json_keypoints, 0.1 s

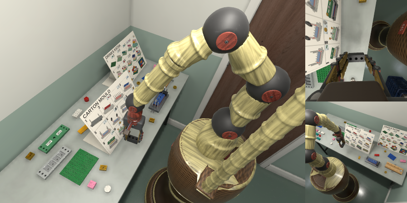R 378 165 158, 0 1 -100, -95 -30 0, 57. Base. Camera 99 542 993, 31 -58 -75, -81 -58 11
{"arm": {"points": [378.7, 163.2, 278.2, 415.2, 176.4, 158.2, 341.4, 153.1, 158.1]}, "base": [0.0, 0.0, 0.000]}

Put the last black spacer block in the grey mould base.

{"arm": {"points": [391.1, 109.7, 285.1, 423.3, 119.1, 165.0, 358.3, 100.1, 165.2]}, "base": [0.2, -0.1, 0.000]}
